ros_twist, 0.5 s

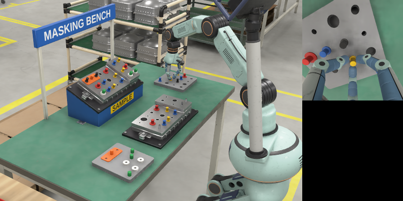R 521 -254 42, -1 0 -100, 82 58 0, 18, tips 0 -17 146, 15 8 147, -14 9 147. Base. Camera -379 1573 949, 43 -77 -46, -86 -51 4

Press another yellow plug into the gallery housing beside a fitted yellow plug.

twist: {linear: {x: -0.001, y: -0.001, z: -0.010}, angular: {x: 0.00, y: 0.00, z: 0.00}}
gripper: {position: 0.000}
thumb: {thumb_x: 0.000, thumb_y: 0.011, thumb_z: 0.000}
index: {index_x: -0.011, index_y: -0.005, index_z: -0.003}
middle: {middle_x: 0.009, middle_y: -0.007, middle_z: -0.003}
cmd_vel: {linear: {x: 0.000, y: 0.000}, angular: {z: 0.000}}
